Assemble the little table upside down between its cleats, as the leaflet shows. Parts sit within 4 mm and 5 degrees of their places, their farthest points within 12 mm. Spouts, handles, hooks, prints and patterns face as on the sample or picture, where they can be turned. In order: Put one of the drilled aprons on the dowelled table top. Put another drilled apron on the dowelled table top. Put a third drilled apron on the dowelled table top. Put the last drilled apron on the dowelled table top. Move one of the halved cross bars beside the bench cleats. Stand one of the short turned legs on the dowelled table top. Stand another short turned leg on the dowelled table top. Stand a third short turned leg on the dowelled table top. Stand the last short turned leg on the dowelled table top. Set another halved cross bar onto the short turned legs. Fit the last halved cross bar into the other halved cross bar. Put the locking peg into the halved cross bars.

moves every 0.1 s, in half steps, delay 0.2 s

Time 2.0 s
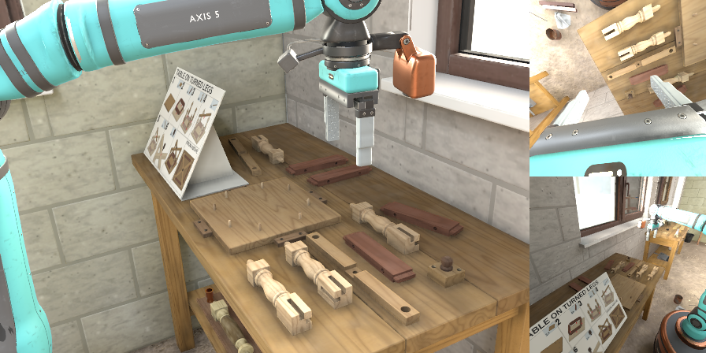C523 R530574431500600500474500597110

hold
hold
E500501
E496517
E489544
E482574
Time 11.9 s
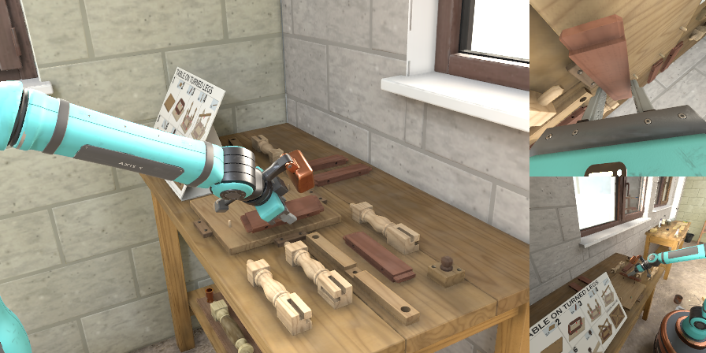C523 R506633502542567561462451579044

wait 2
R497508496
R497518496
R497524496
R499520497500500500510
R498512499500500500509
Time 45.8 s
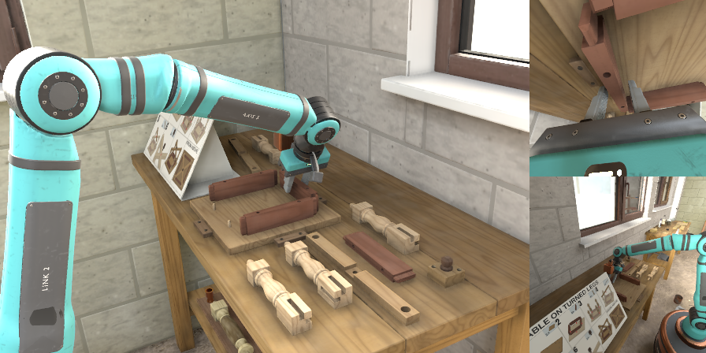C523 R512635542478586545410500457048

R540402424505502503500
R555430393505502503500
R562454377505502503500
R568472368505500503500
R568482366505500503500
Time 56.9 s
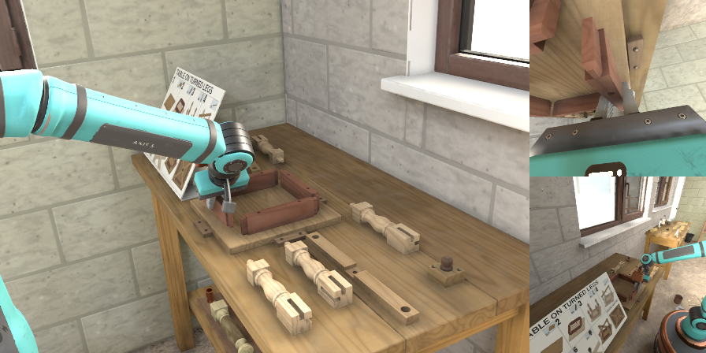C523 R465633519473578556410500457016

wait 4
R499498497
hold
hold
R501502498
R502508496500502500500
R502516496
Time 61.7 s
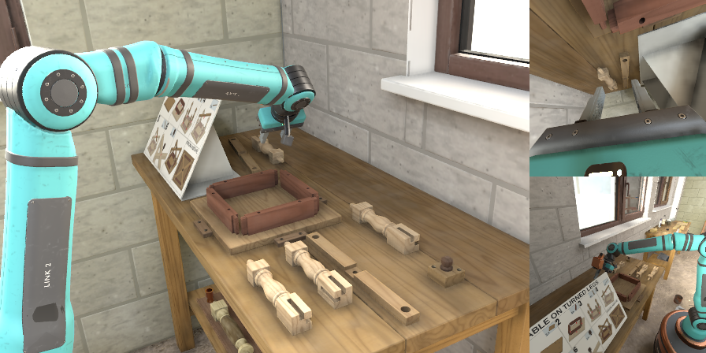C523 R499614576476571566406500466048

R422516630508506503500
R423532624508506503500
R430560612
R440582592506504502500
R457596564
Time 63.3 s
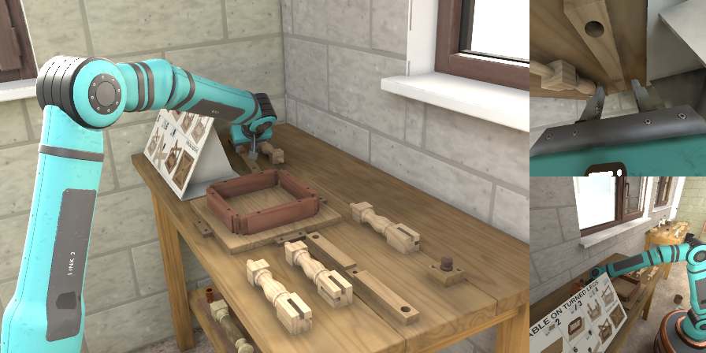C523 R479635615479567571404500472048

R501548498
R501542498
R499532498
R499516498
hold
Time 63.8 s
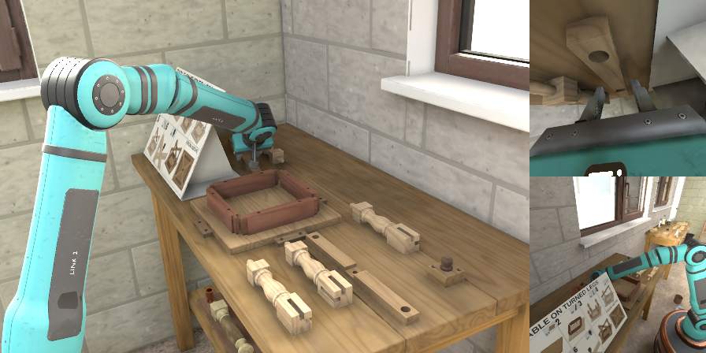C523 R479642615479567571404500472048

hold
R499498498502500501468
hold
hold
R499496498500500500500
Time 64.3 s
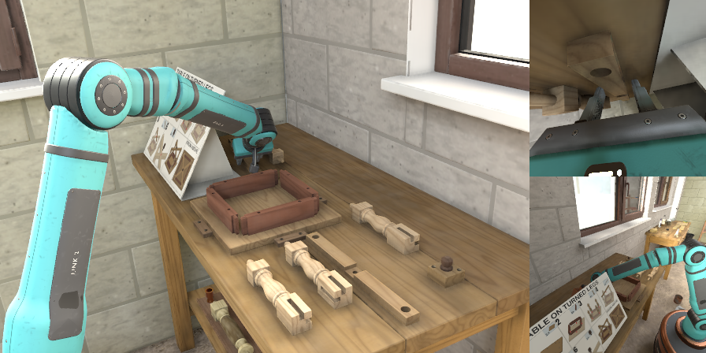C523 R479644615479567572404500472038

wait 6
R501494498
hold
hold
hold
hold
R499474496501504504500
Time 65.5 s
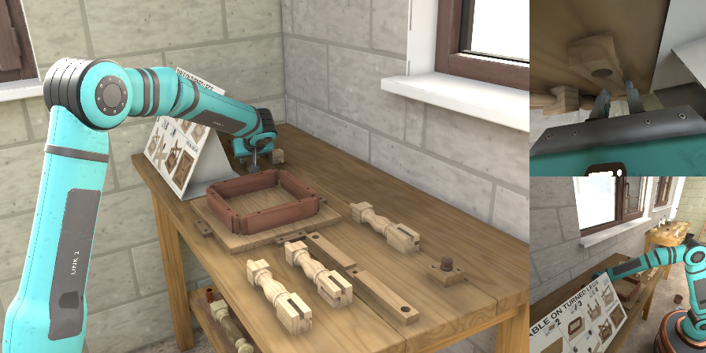C523 R479644615479567571404500472027

R500450492501506511500
R507430481500514523500
R516422471499518533500
R527428457498524541500
R537436447499526543500
R542448439498526544500
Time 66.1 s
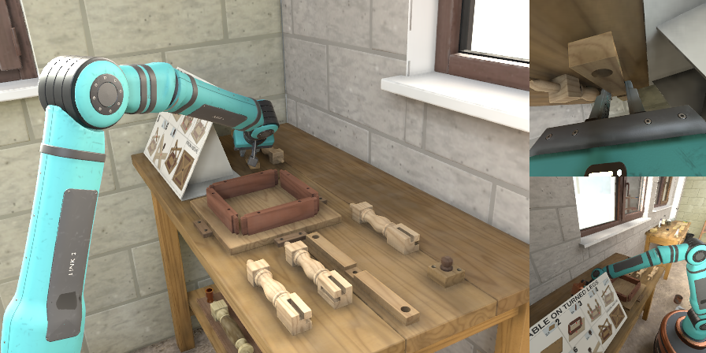C523 R480636613478565572403491478027

R545456432499526544500
R547466431499526544500
R549472428498526544500
R550476427498526544500
R551480427497526544500
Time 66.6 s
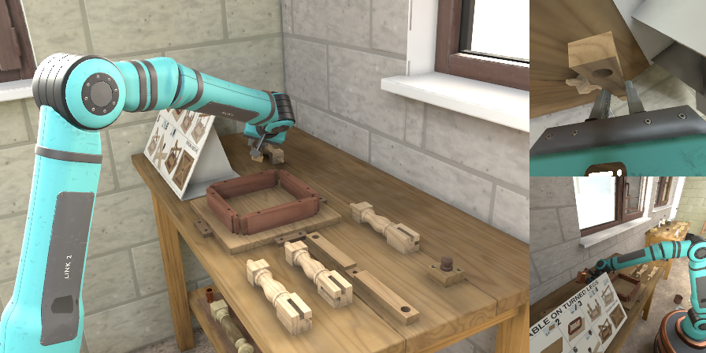C523 R488627602472559576407463495027

R553482427499526544500
R552484427499526544500
R553486426498526544500
R552490426498526545500
R553490425498526545500
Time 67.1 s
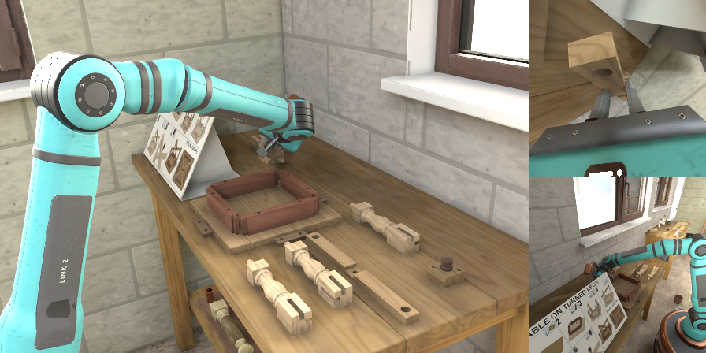C523 R498624589469552580423437511027

R554492425498526544500
R553492426497526545500
R554496427497526544500
R552500426497526543500
R552504430498526542500
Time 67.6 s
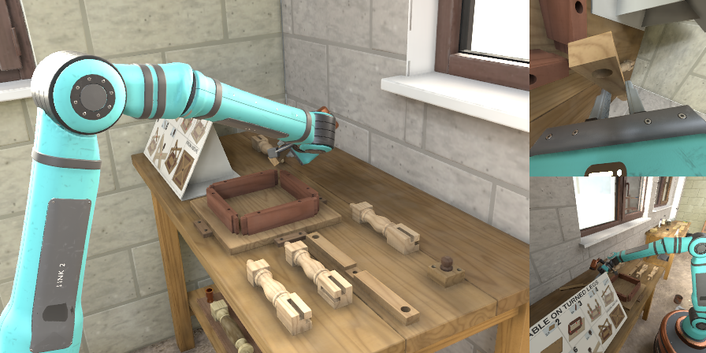C523 R509622575470544585448418524027

R545514438497524538500
R537522450499520533500
R523520467499512521500
R512512481
hold
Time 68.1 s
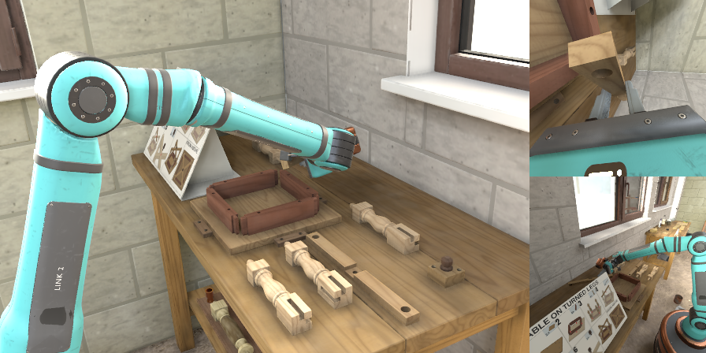C523 R518624563473538589476408532027

hold
hold
R498510499
R498520499500502500500
R498524499
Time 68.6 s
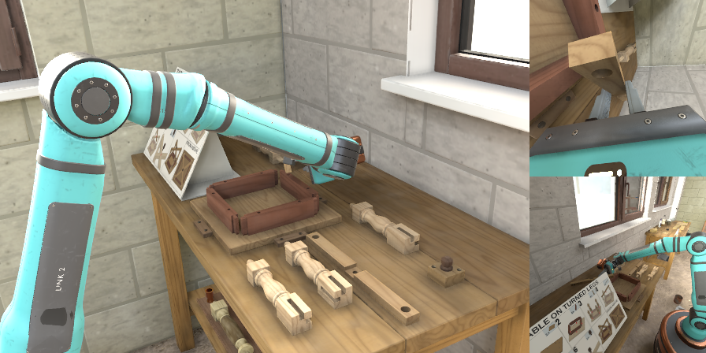C523 R520626560473537589482407533027

R498520499500502500517
hold
hold
R499500497
R499500497499498497500
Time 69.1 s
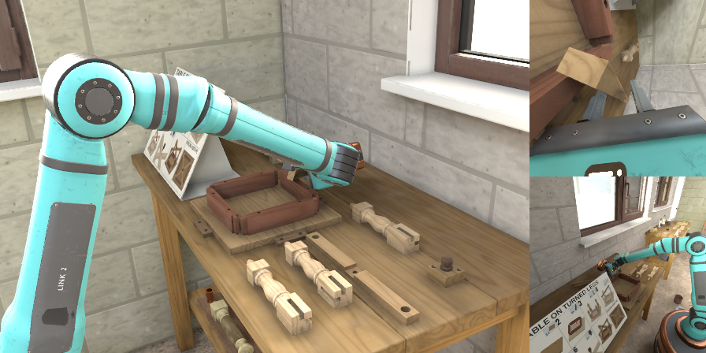C523 R520630561474537589482407533044

R502500501491494488500
R504502502483490477500
R504502505475486467500
R504502505473484461500
R504502505470484459500
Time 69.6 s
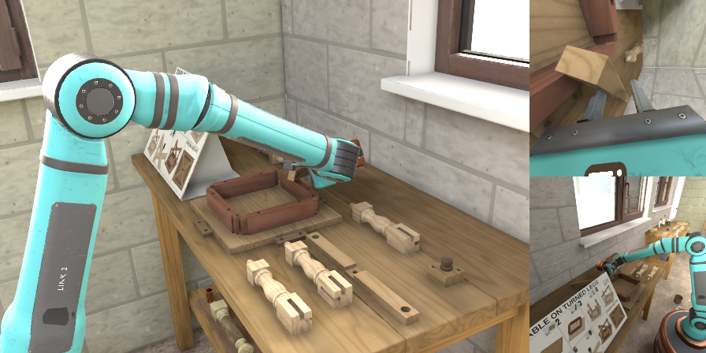C523 R520631561474543587475410537044

R503500505471482459500
R503500505471482458500
R504500504471482458500
R504502504471484458500
R504500504471484459500
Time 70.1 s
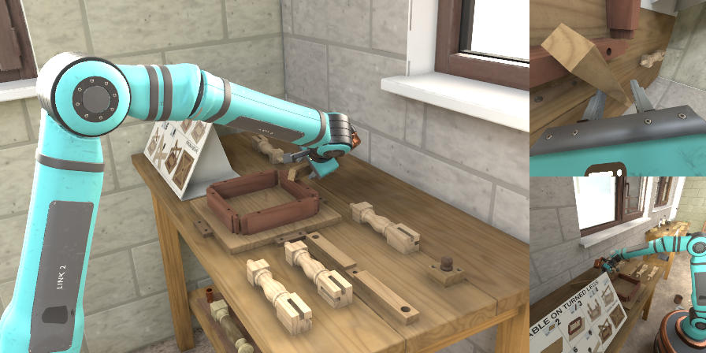C523 R521632563480567572446431549044

R504500505471484459500
R504500505472484459500
R504500505471482459500
R504502505470482460500
R503500505470482457500
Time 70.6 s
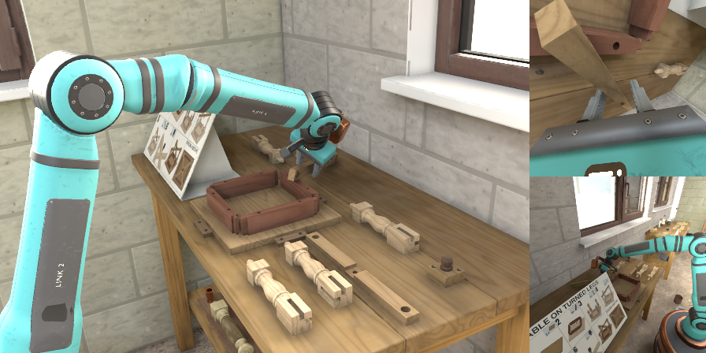C523 R522633564492581558427456552044

R505500504470484458500
R503500505472484459500
R505500504472484461500
R502500503479488471500
hold
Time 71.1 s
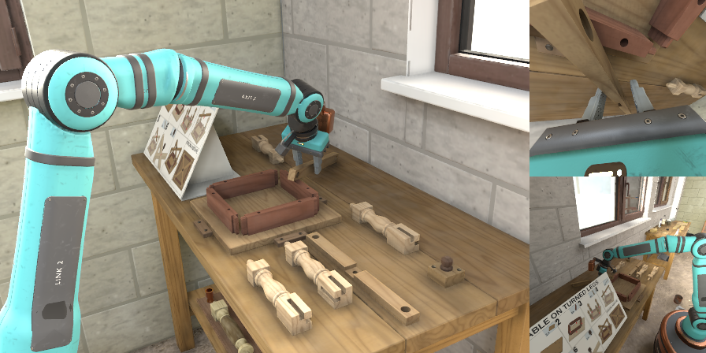C523 R523634565510591541413488548044

hold
R501496497499500498464
hold
hold
hold
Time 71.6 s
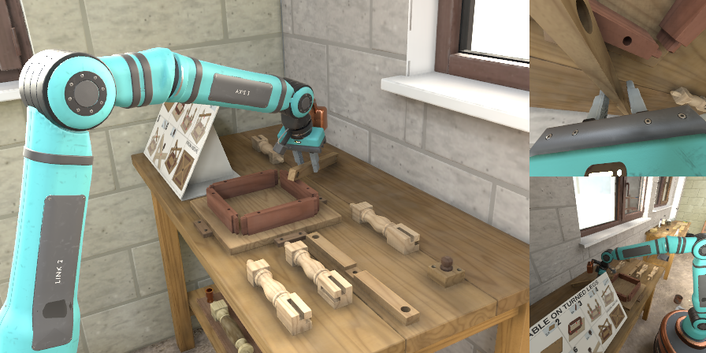C523 R523634565517592534411500545021

R499496498503500501500
R501496497509502513500
R503494496514506527500
R504494495520510539500
R504492495523512544500
R504492495526512548500
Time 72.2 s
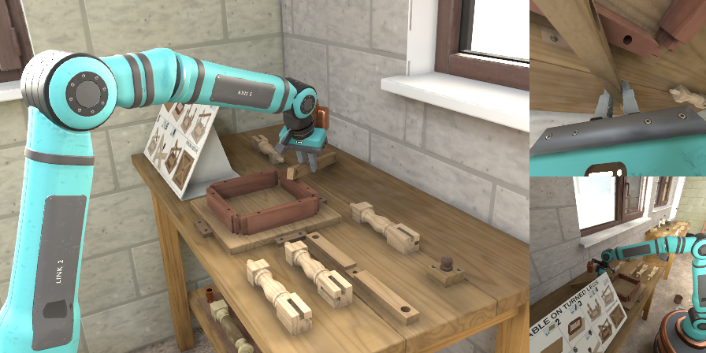C523 R524634565513592537411494546017

R504494495525512548500
R505494497526512548500
R505494497525510548500
R506494494526510548500
R506496494524510547533
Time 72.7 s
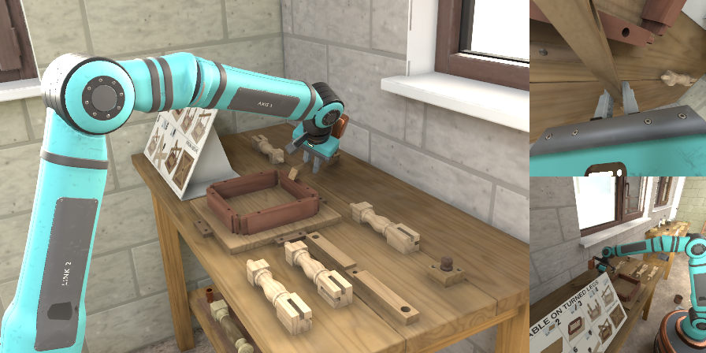C523 R525634565489586551422461549017

R504496495518508534500
hold
hold
R499496498501500502500
R500500497493498488500
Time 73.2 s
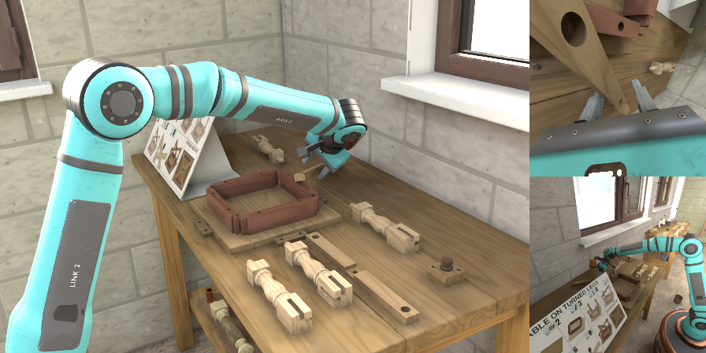C523 R526634564471572563439435546050

R502502496487494473500
R502502496480490460500
R504502495478488454500
R505502494476488453500
R504502492476488451500
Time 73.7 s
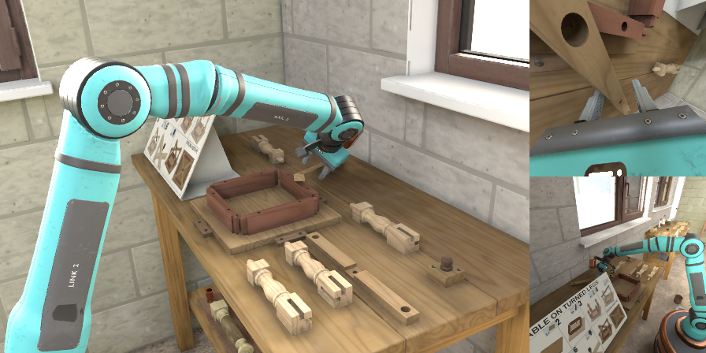C523 R526634564477578559432444548050

R505502492476490451500
R505502492475490452500
R505500492476490452500
R506500494478488453500
R503500496482492464500
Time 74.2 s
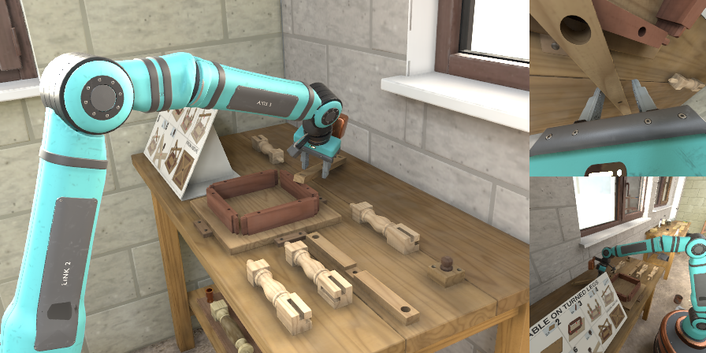C523 R527635563500590544416476548050

R501498497
R499496498495498491500
hold
hold
hold
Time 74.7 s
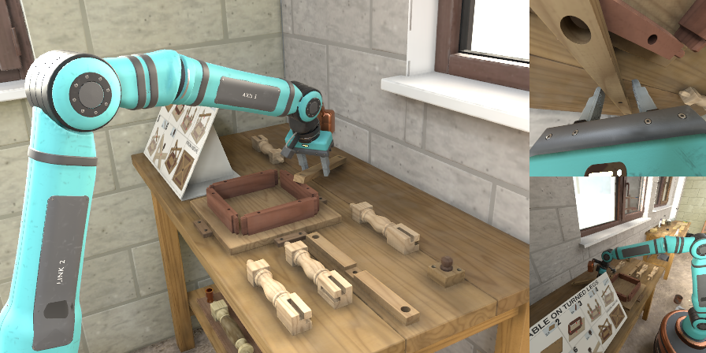C523 R528636563517592535411500545050

R497472499503496501500
R496446504506488499500
R487420522513478498500
R478412542517468498500
R466422566520460500500
R459436585522456500500
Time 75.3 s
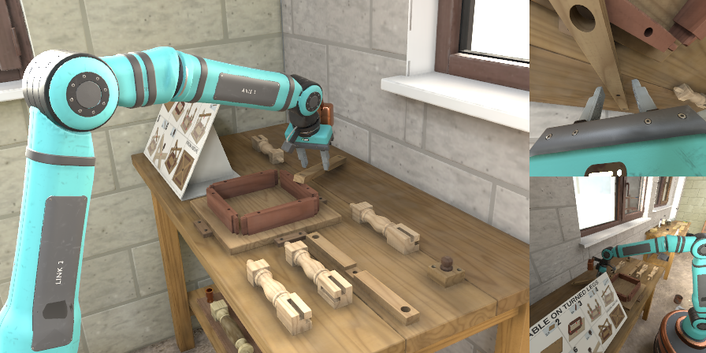C523 R527628565515591539408499539050

R448454598523456499500
R446468606525456500485
R443480608524456499500
R443490607524454499500
R443502607524454500500
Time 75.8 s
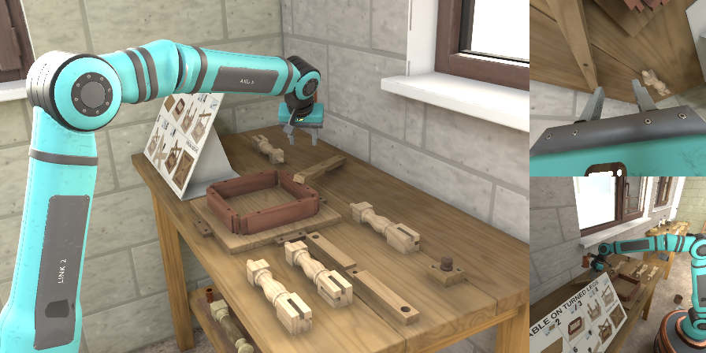C523 R519618582503584554401496511037

R443510605524454499500
R446528598524456499500
R451544587524456498500
R461558567522462500500
R474562541518468500500
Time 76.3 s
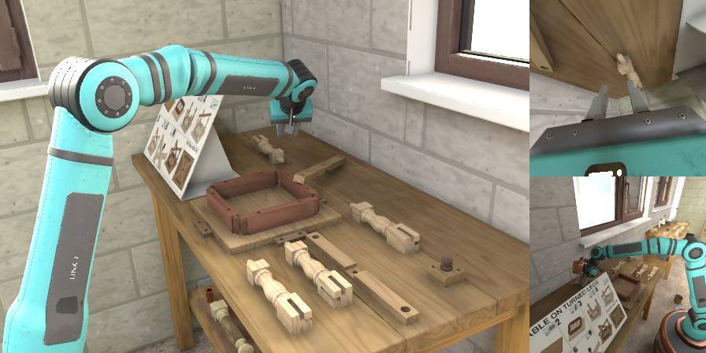C523 R508620602486576564402497481035

R486546521512478501500
hold
R496508501
hold
hold
